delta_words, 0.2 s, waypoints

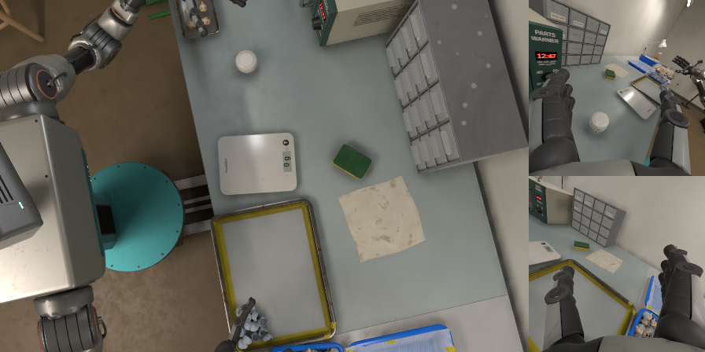R 11 1105 -254, 78 7 62, 59 -44 -68, 126, tips 0 -75 145, 23 74 147, 0 74 147, -23 74 147. L -102 1125 511, 74 7 -67, -63 -30 -72, 126, tips 0 76 145, 23 -74 147, 0 -74 147, -23 -74 147. Camera 2104, 0 100 9, 100 0 0

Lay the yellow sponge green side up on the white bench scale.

Lt500499500i500501500m500501500r500501500
